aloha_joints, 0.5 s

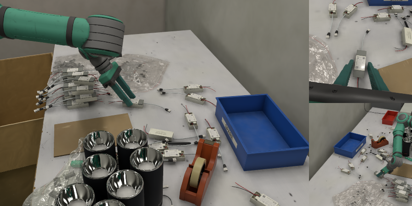R joints 74 86 -121 120 42 -87 -48, 497 -313 791, 15 -55 -82, -96 -27 1, 46. Camera -429 -851 1486, 76 35 -56, 42 -91 0
[1.295, 1.505, -2.119, 2.086, 0.742, -1.527, -0.837, 0.36]

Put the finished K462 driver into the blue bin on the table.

[1.310, 1.506, -2.117, 2.066, 0.743, -1.495, -0.861, 0.36]
